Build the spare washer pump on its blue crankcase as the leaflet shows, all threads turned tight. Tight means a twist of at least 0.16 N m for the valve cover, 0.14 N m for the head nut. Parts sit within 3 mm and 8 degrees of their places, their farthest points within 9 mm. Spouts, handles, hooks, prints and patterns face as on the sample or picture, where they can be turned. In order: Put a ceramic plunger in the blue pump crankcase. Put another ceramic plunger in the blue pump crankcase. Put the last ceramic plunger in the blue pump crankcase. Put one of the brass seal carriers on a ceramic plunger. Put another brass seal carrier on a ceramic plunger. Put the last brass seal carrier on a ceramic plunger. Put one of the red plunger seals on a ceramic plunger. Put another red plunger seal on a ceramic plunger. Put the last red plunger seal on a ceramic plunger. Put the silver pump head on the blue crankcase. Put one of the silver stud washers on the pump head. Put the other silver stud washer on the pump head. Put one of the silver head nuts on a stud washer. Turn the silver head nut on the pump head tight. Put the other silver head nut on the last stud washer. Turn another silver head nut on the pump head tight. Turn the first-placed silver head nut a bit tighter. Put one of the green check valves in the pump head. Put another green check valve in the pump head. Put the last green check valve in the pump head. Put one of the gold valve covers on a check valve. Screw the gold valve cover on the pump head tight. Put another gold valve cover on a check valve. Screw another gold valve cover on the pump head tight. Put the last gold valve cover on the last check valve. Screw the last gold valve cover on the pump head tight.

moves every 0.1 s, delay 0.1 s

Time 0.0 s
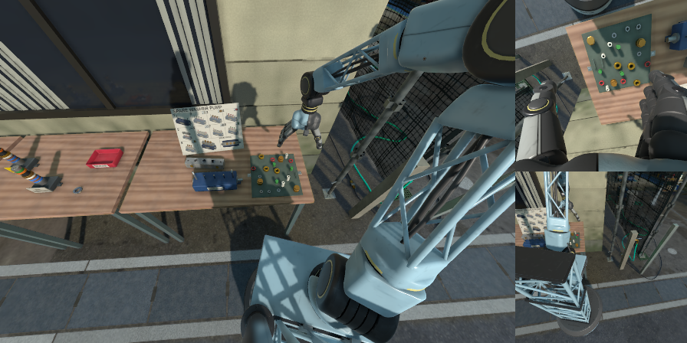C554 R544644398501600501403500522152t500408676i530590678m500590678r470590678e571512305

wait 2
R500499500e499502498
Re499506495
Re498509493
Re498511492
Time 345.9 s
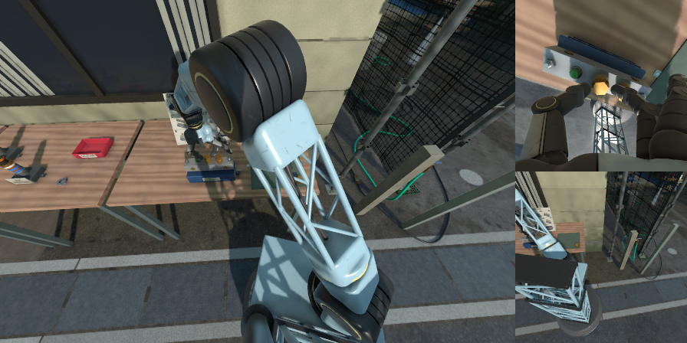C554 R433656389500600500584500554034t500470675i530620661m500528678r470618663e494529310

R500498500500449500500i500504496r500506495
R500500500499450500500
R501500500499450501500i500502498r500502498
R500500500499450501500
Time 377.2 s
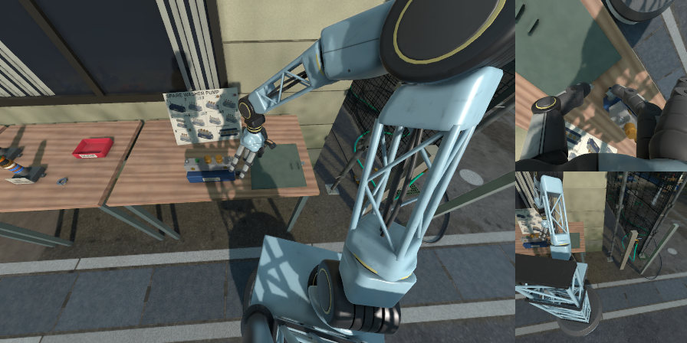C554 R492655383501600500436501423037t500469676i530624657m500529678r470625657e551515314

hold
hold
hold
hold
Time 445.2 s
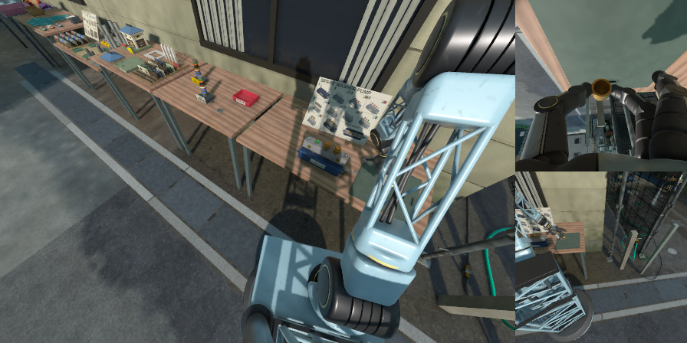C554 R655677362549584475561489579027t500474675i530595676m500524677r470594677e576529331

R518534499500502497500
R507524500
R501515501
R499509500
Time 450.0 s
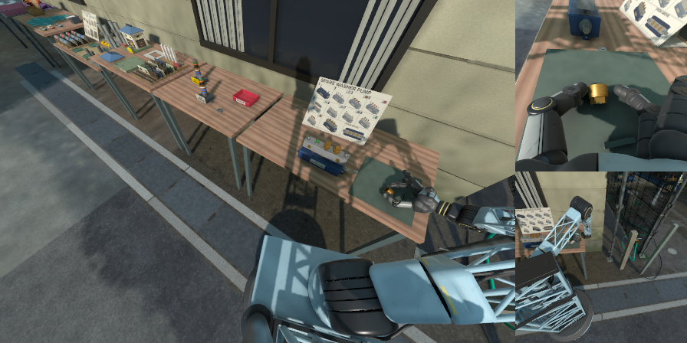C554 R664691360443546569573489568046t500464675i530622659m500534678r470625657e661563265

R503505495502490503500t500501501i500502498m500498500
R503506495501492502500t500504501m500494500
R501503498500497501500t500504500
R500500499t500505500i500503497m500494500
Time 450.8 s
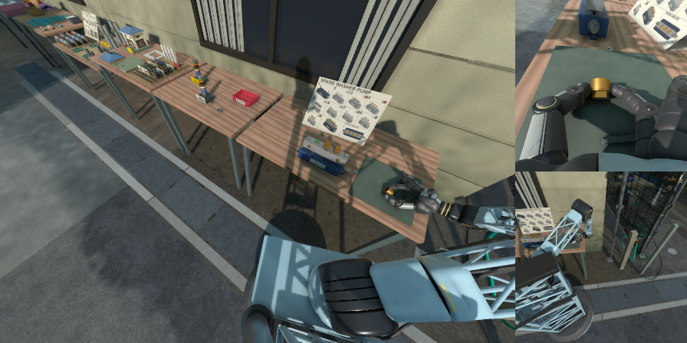C554 R665692358436543563566490574032t500471676i530621660m500525678r470624657e663568267

Rt500509497i500499501m500486495r500495504
Rt500511496i500492506m500483494r500491508
Rt500509498m500487496r500491507
Rt500508498i500492506r500492506
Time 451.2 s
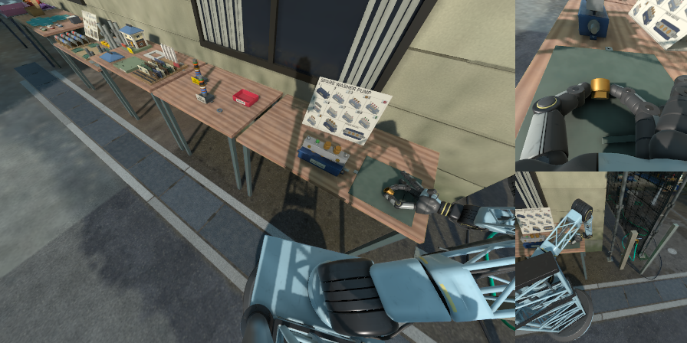C554 R665692358436543564566490574029t500472675i530618663m500524678r470618663e663568267

Ri500492505r500492506
Rt500507498i500492505m500489497r500492506
R499499500t500506498i500492505m500491497
R499495500t500505499i500492505m500491498
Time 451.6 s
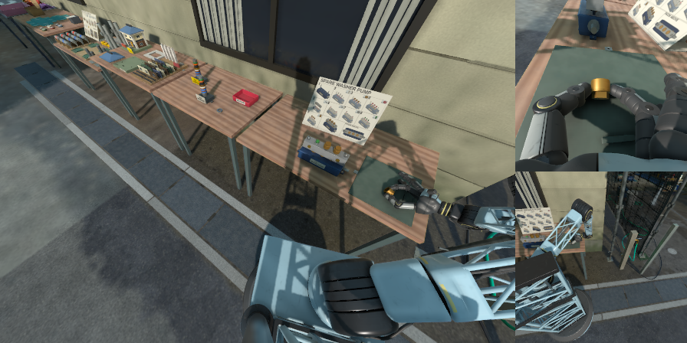C554 R665692358436543564566489574029t500472675i530608669m500524678r470614666e663568267

R499491501498500500500i500492505m500492498
R500487503497500497500i500492504r500498501
R502487506494499492500t500503499i500496502m500494498r500501499
R503489509489499486500i500503498m500495498r500504497
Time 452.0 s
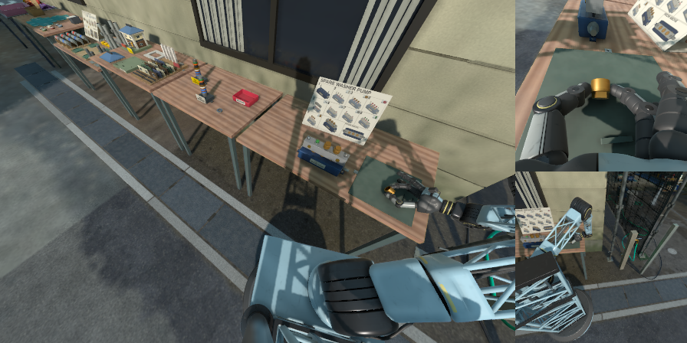C554 R665689359438547563566489574030t500471676i530599674m500525678r470607671e659561269

R503492513484499480500i500507496m500496499r500508494
R503492516480500475500t500503499i500509495r500509493e455449536
R504492518479500472500t500505499i500505497m500492498r500507495e454453532
R505493518479499472500t500506498i500498501m500490497r500504497e455461531
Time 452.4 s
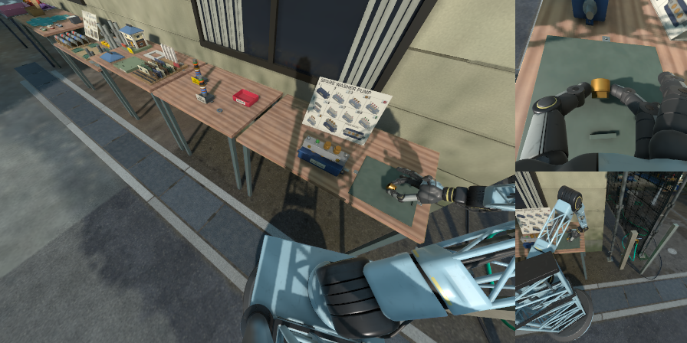C554 R667686363454574549563488577031t500471676i530606671m500525678r470608670e644543281

R505495517480499474500i500493504m500491497r500501499e457469534
R504497515483500477500t500505499m500493498e460477536
R503498513486500480500t500504499i500498501m500494498r500503498e464483535
R502499511487499482500t500503499i500502499r500506495e466488536
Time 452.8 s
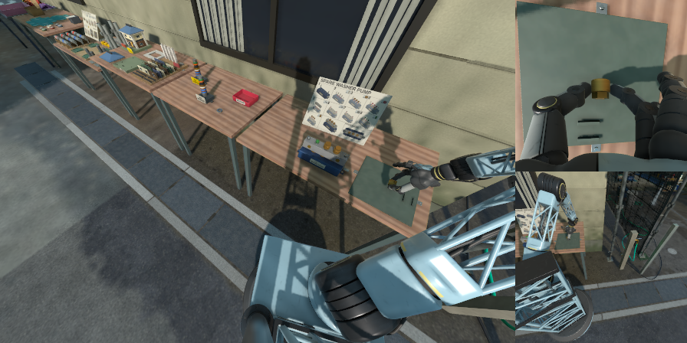C554 R670685369483595528558487580030t500471676i530601674m500525678r470606672e629534294

R503500511487499483500i500505497m500495499r500508494e466491538
R502501511487500483500i500506497r500507495e465495540
R502502511488500484500t500504499m500494498e465498540
R502501510488500484500i500501499e465501540
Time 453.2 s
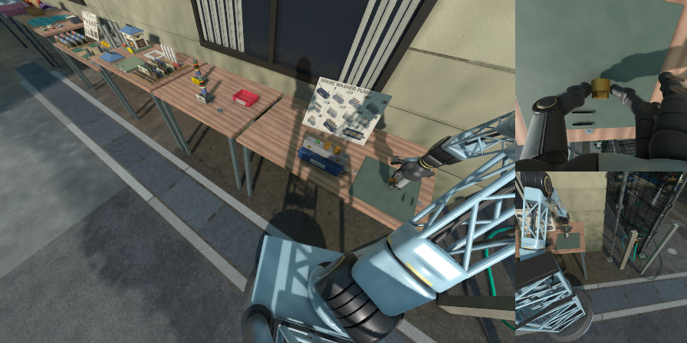C554 R671685373505599512555488583030t500471675i530606671m500525678r470609669e616532308

R502502510488500484500m500494498e465504541
R502503510488499484500i500500499e465508542
R502504511487499483500i500501500m500493498e465511543
R503504510487500483500i500499501r500501499e467515542
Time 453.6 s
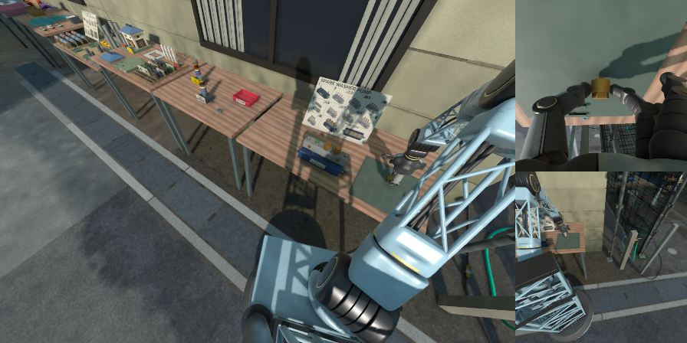C554 R673686378528596495552490585030t500471676i530606670m500525678r470612668e603534324

R503505512486500481500i500497502e468521544
R504507513483500478500i500496502r500501499e470529547
R503508515483499477500e472534548
R503508513485499479500e468537547
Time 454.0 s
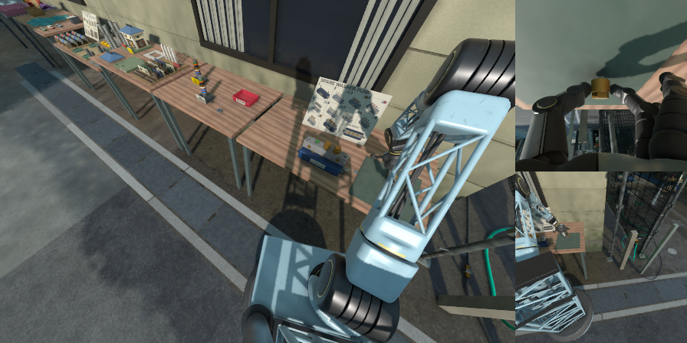C554 R675689382552582476550494586030t500471676i530603672m500525678r470608670e593544340

R503505509488499484500e468532539
R502503506492500489500
R501501503496500494500
R501501500498500497500
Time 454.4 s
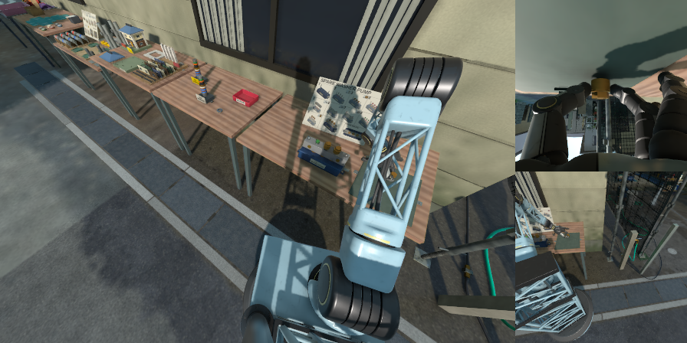C554 R676690385564570468549495587030t500471676i530603672m500525678r470608670e584553351

hold
hold
hold
hold
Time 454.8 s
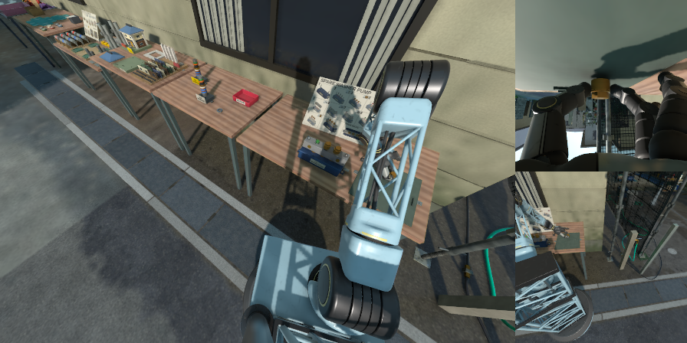C554 R676690385565569467549496587030t500471676i530603672m500525678r470608670e583554352

R500501501502500497500
R501503503504500496500
R500504503503500496500
R500504501
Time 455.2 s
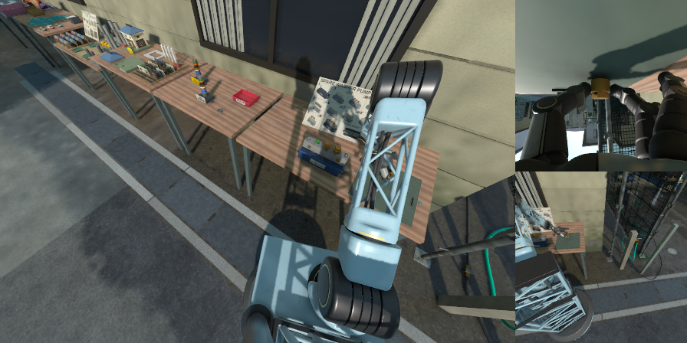C554 R676691386567567470549491587030t500471676i530603672m500525678r470608670e581555354

R500503499i500501500
R500501500
R500501500
hold
hold
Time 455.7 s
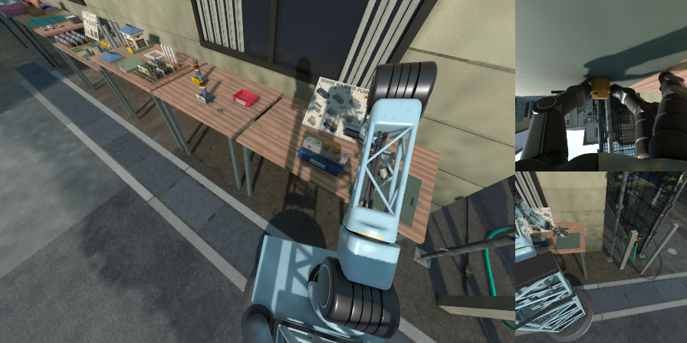C554 R676692386568567469548491587030t500471675i530604672m500525678r470608670e580556354

Rt500502500m500496499r500502498
R500500500t500499500m500499500r500501500
Rm500501500
R500499500t500499500r500502499
R500496499t500498500m500501500
R500492500t500498500m500501500r500499501
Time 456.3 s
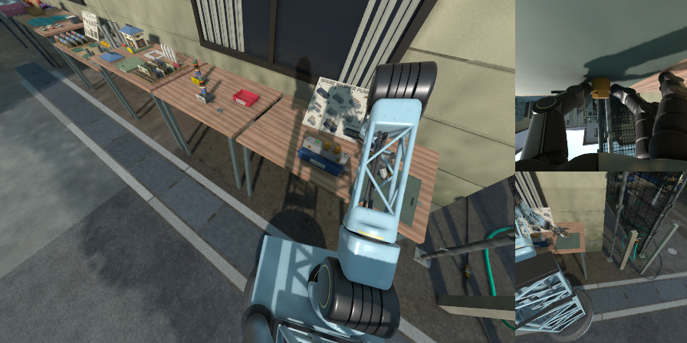C554 R676691386568567470548491587033t500470676i530604672m500527679r470609670e580556354

R500488500t500495500i500501499m500505499r500501500
R500486500t500499500i500509495m500503499r500507495
R500484500i500514490m500501500r500511491
R500484500500499501500t500502500i500514490r500510492
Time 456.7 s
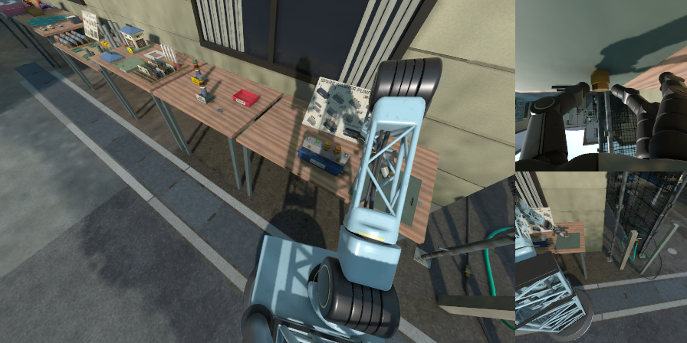C554 R676687386568567470548490587039t500467676i530610669m500530678r470611668e579552352

R500485500501495502500i500509492r500509493
R501488499502490503500t500501500i500510491r500509492
R501491497502482506500i500508493r500509493
R501495497502474509500r500505496
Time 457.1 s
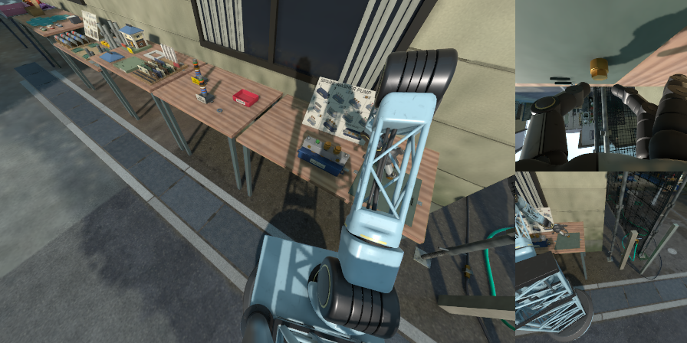C554 R676681386568570477540490591037t500469676i530618663m500529678r470619662e579544346

R502497496502469511500r500505496
R501498497502468511500i500505496e513472468
R500498498501470511500i500505496
R500499497499472510500i500503497r500502498
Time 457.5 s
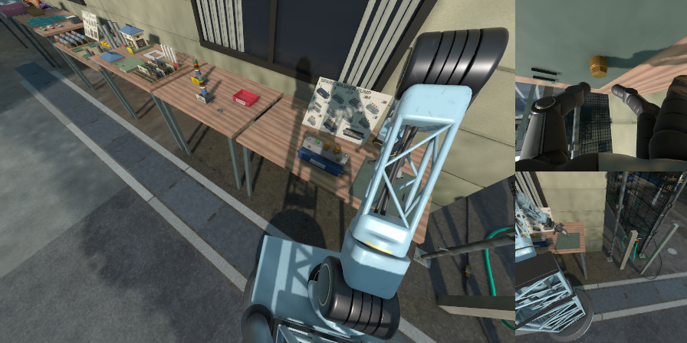C554 R677680386561579506501492600037t500469676i530623659m500529678r470623659e583533334

R502499498499476508500e525487472
R502499499499482506500i500502498e524491476
R501499500499487505500e525493477
R501500500499489505500
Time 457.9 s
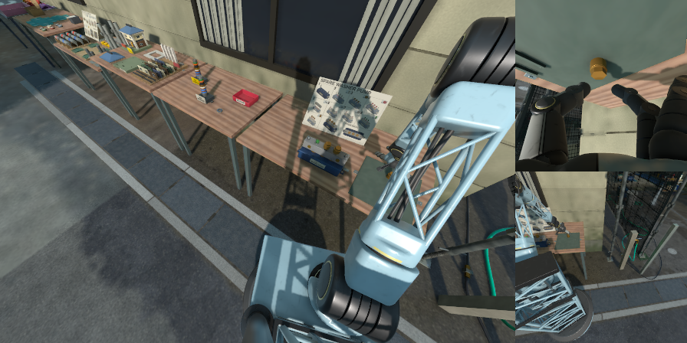C554 R677680386549584521472493596037t500469676i530622659m500529678r470623659e592529324

R501500499499489504500e532495473
R502500498499488504500e532496471
R500500499498488504500
R501500500498489504500e535501468
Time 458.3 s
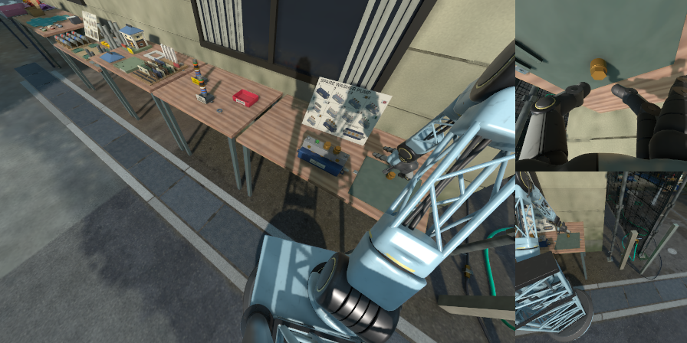C554 R677680385541587526457493590037t500469676i530623658m500529678r470623659e605528313

R501499500498489504500e533502469
R500500500498488504500
R501499500498488504500e532505470
R502500499498488504500
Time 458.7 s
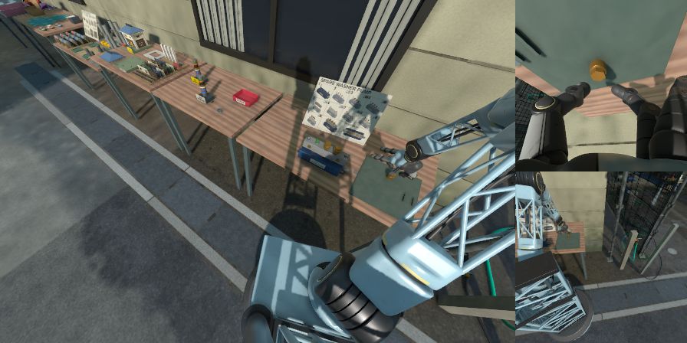C554 R677680385533590529443495582037t500469676i530623658m500529678r470623659e617529302

R501499500497485504500e533509470
R502500499496483504500e534512470
R502500500496482505500e532514472
R501501501495479505500
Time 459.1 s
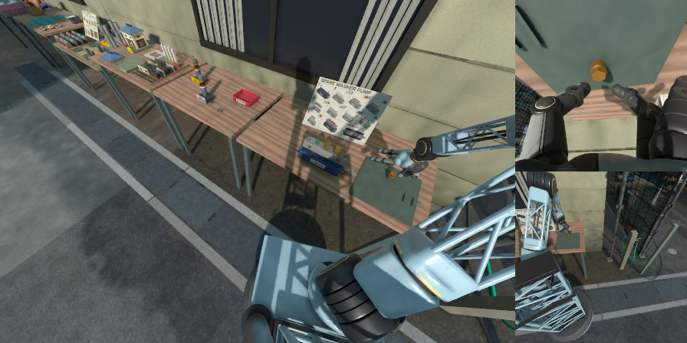C554 R677680385522593529428495569037t500469676i530623658m500529678r470623659e629533291

R501500501494475505500
R503500500492472504500
R502500500491470503500
R501501502490468502500e525527495
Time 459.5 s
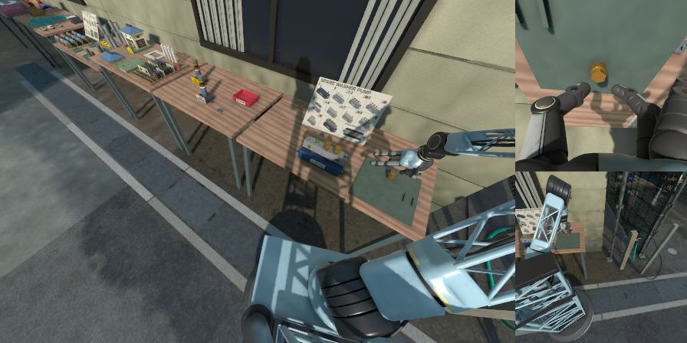C554 R678680385506597524406497535037t500469676i530623658m500529678r470623659e644544281

R501501501490468502500
R501502502489468500500
R500502502489468499500
R499501502490470497500
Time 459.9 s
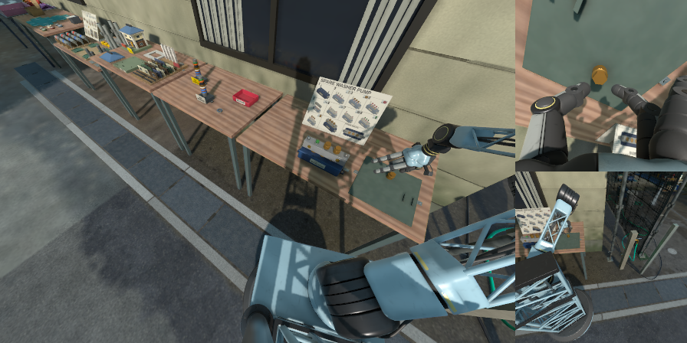C554 R678680386497600509400498491037t500469676i530623658m500529678r470623659e650553284

R500502501492474497500
R500502501494481497500
hold
R500500500499498499500
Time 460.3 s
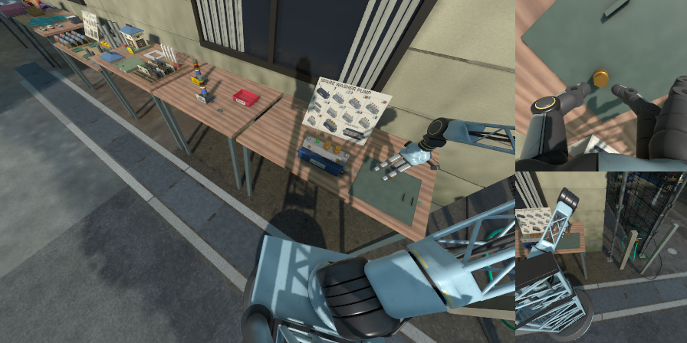C554 R678681386499600500407499464037t500469676i530623658m500529678r470623659e651556288

R500499499
hold
R500500501500500500500
R500500500
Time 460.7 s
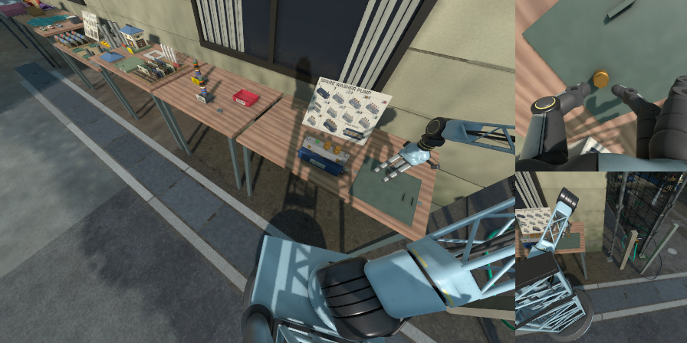C554 R678681386500600500407500464037t500469676i530623658m500529678r470623659e651556288

hold
hold
R500501499500501500500
R500502498500502500500
R500506498
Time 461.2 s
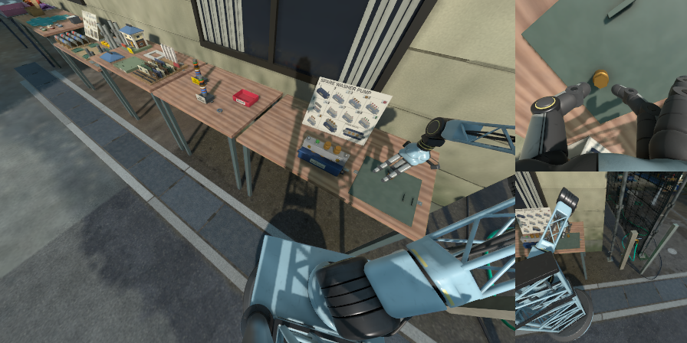C554 R678682385500600500406500466037t500469676i530623658m500529678r470623659e651556288

R500510499
R500513500
R500512500t500501500i500501499m500498500r500502498
R500508500t500504500m500494500
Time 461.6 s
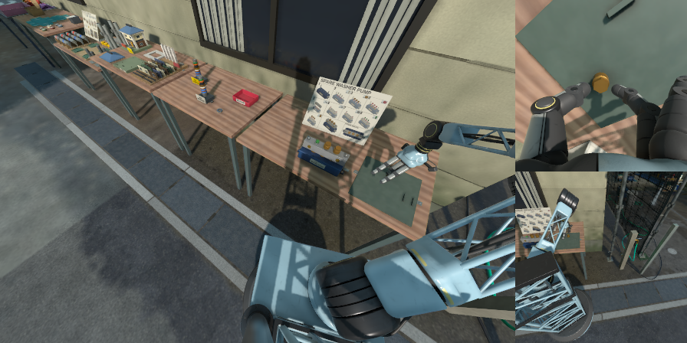C554 R678686385500600500406500466036t500469676i530623658m500529678r470623659e652558289

R499505500
Rt500504501i500502498m500494500
Rt500504501m500494500
R500500500t500505500m500494500
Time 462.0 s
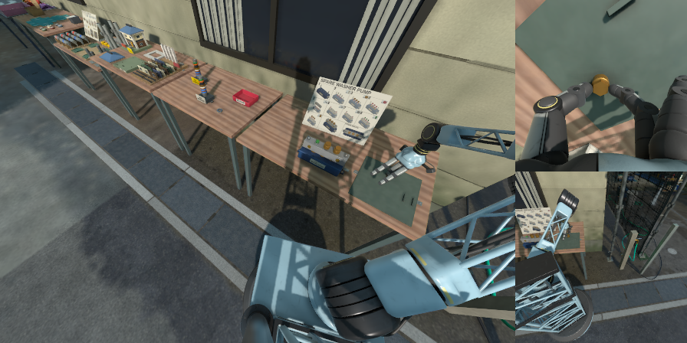C554 R678687385500600500406500466025t500473676i530622660m500522678r470622659e652558289

Rt500502500m500499500
Rt500506498i500502498m500491497r500501499
Rt500511496i500498502m500482493r500498502
Rt500516494i500494505m500476489r500494505
Ri500492506r500492507
Rt500516494i500491506m500476490r500492506
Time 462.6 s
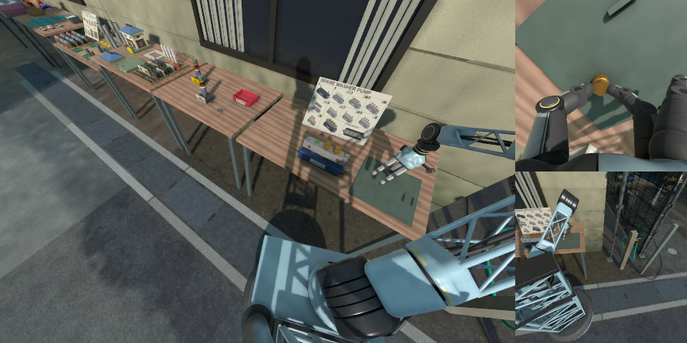C554 R678687385500600500406500466021t500475676i530616664m500520678r470616664e652559289

R499496500i500493505r500493505
R497490501i500492505r500494504
R489480504500499500500i500492505r500494504
R476472509500497500500
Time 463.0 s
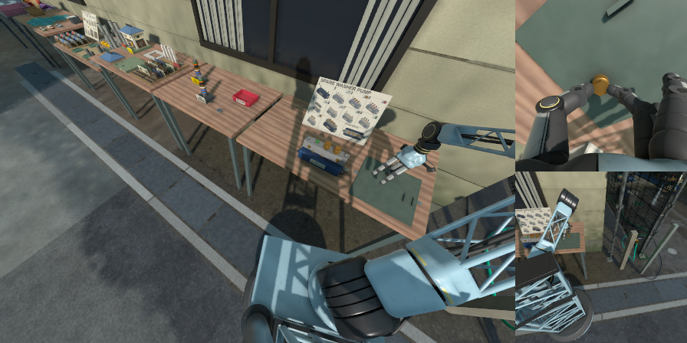C554 R675682386500600500406500465021t500475676i530605672m500520678r470607671e651556289

R464467513500492500500i500494503r500496502
R456466516500485500500
R453467517500480500500i500496502r500498501e486484503
R452469518500477500500i500496502r500496502e488488504
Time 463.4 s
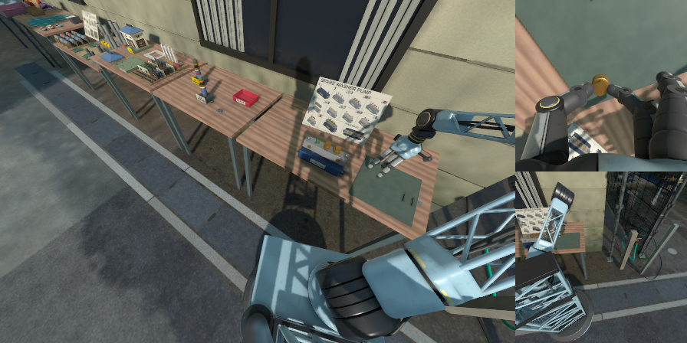C554 R658669392500600500416500446021t500475676i530600674m500520678r470604672e644548290

R451471518500476500500e489490506
R450472519500476501500
R449473519500476501500i500497501r500497501
R449475519500476501500
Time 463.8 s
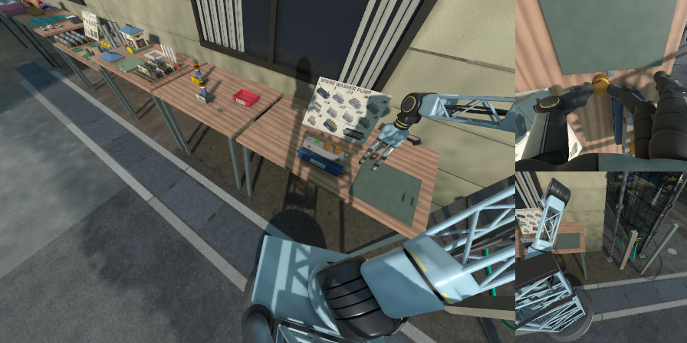C554 R640659399500600500436500423021t500475676i530597676m500520678r470600674e639543293

R448476519500476500500r500497501
R448477519500476500500i500499500r500496502
R447478520500476500500e491500517
R447480520500476501500
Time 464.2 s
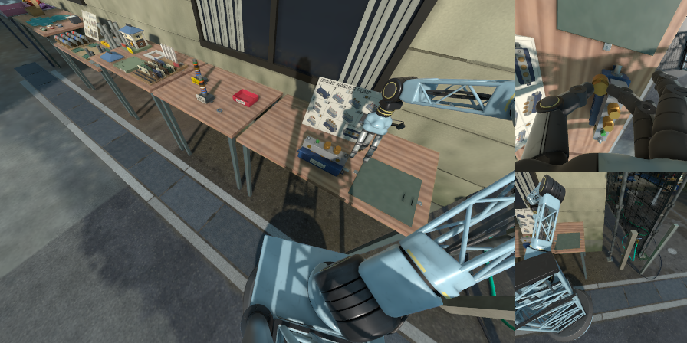C554 R619650406501600500465500406021t500475676i530594676m500520678r470595676e634541299

R446482520500476501500
R445484520500476501500
R445488520500477500500
R445494520500478500500
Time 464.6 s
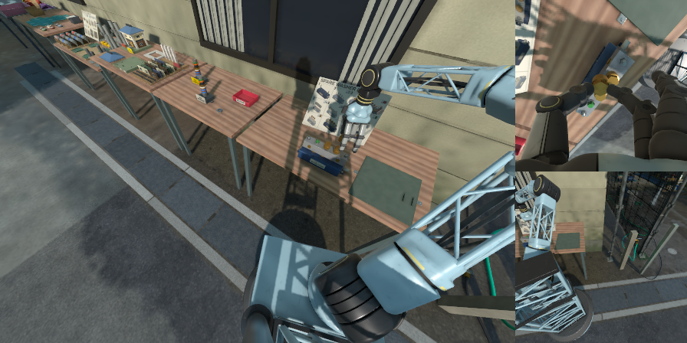C554 R597643415500600500498500400021t500475676i530594676m500520678r470594677e630543308

R448503519500483500500e489512530
R454514517500489501500
R468521512500495501500
R483521506
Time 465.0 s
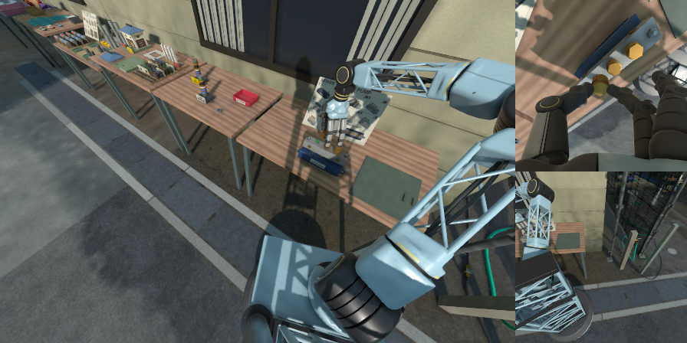C554 R577649421500600499516499401021t500475676i530594676m500520678r470594677e625548320

R494514501501499500500
hold
R501501500
hold
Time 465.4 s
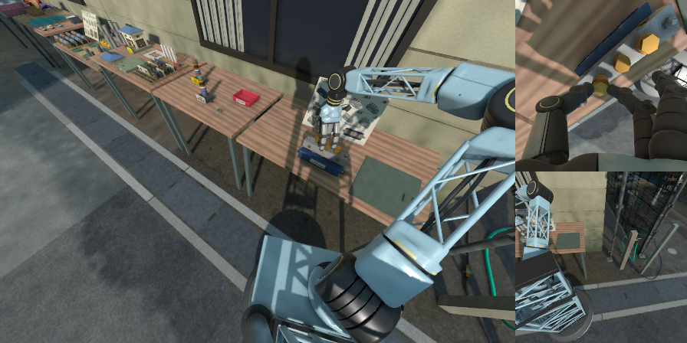C554 R577652422500600500517500401021t500475676i530594676m500520678r470594677e625549322

hold
hold
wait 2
R500503499
R500507498
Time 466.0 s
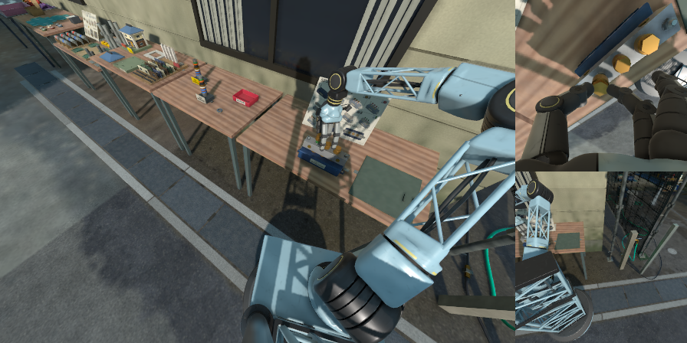C554 R577652422500600500517500401021t500475676i530594676m500520678r470594677e625549322

R500509499
R500508500
R500507500
R500506499
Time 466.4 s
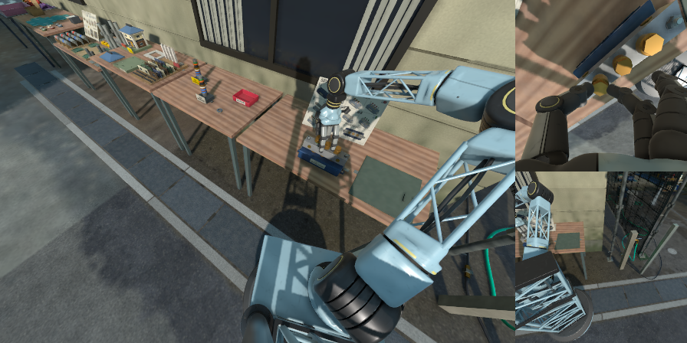C554 R577656421500600500517500401021t500475676i530594676m500520678r470594677e625550323

R500505499
R500504500
hold
hold
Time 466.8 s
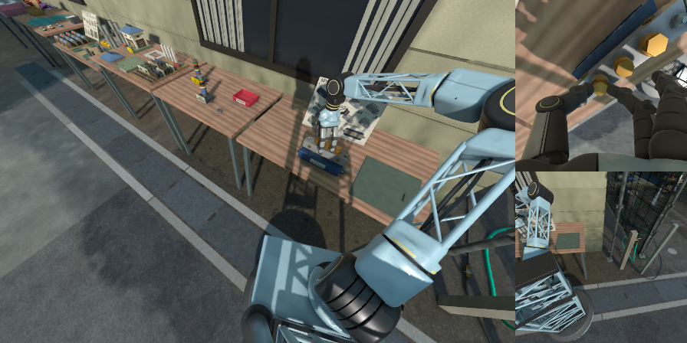C554 R577657421500600500517500401021t500475676i530594676m500520678r470594677e626551323

hold
R500500500500519500500
R500500500500538500500
R500500500500548499500e482482500
R500500500499549499500
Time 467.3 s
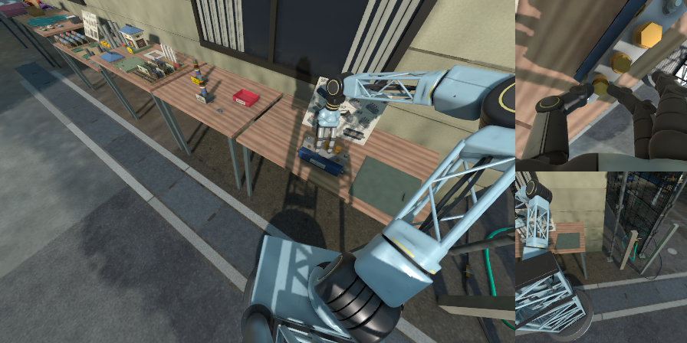C554 R577657421500600500484500401021t500475676i530594676m500520678r470594677e621546323

R500500500499550500500
R500500500500550500500
R500500500500550500500
R500500501500550500500e479486501
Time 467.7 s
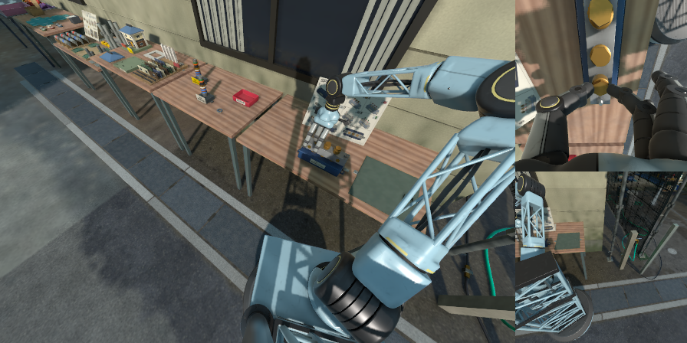C554 R576658422500600500424500434021t500476676i530594676m500520678r470594677e612539323

R500500501499550500500
R500500501499549499500
R500500501499549499500
R501500500500550499500
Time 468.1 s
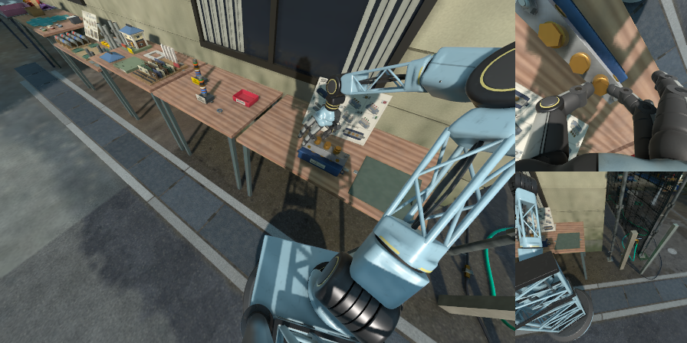C554 R577657422500600499400500507021t500476676i530594676m500520678r470594677e603534324

R501500500500550500500e480490500
R501500501500550500500
R501500501500549500500
R501500500500549499500
